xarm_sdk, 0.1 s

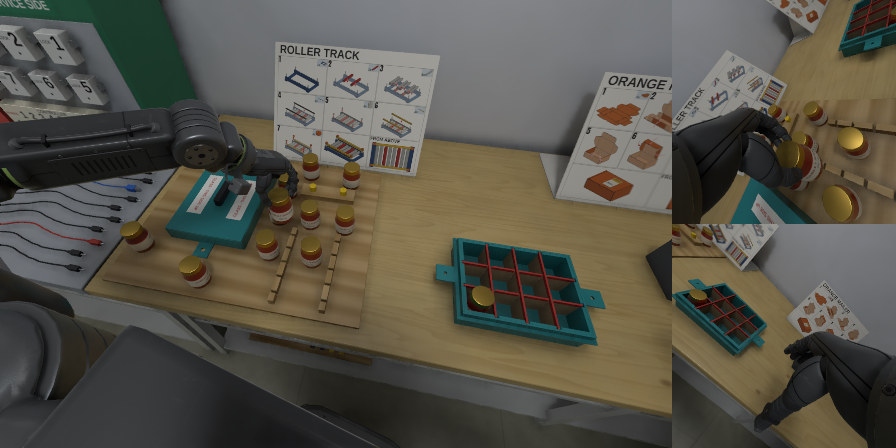R 356 -422 243, 0 0 -100, 97 25 0, 81, tips 13 -10 103, 18 89 104, 3 90 105, -11 90 102, -24 88 86. L 444 284 166, 0 1 -100, -91 42 0, 33, tips 12 -14 104, 20 -60 105, 5 -61 105, -8 -36 47, -18 -34 43. Base. Head 23 52. Camera 121 29 585, 57 24 -79, 39 -92 0
right.set_servo_cartesian([356.2, -422.0, 243.2, 180.0, 0.1, 104.8])
right.set_gripper_position(850)
right.move_thumb(12.5, -10.4, 103.3)
right.move_index(17.7, 89.0, 104.3)
right.move_middle(3.3, 89.6, 105.3)
right.move_ring(-10.5, 89.9, 102.2)
right.move_little(-23.7, 87.8, 85.8)
left.set_servo_cartesian([444.1, 283.9, 165.7, 179.8, 0.2, -114.7])
left.set_gripper_position(352)
left.move_thumb(12.0, -14.3, 104.5)
left.move_index(20.0, -59.8, 105.2)
left.move_middle(4.5, -60.9, 105.1)
left.move_ring(-8.4, -35.5, 47.2)
left.move_little(-18.4, -34.5, 42.8)
base.move(0.0, 0.0, 0.0)
head.move(22.9, 52.1)

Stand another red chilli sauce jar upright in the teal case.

right.set_servo_cartesian([356.1, -422.0, 243.2, 179.9, 0.1, 104.8])
left.set_servo_cartesian([452.5, 205.8, 166.4, 180.1, -0.2, -116.2])
left.set_gripper_position(196)
left.move_thumb(13.5, -36.3, 99.5)
left.move_index(18.7, -49.2, 102.9)
left.move_middle(4.9, -51.3, 102.1)
left.move_ring(-8.5, -35.3, 47.7)
left.move_little(-18.1, -34.5, 42.9)
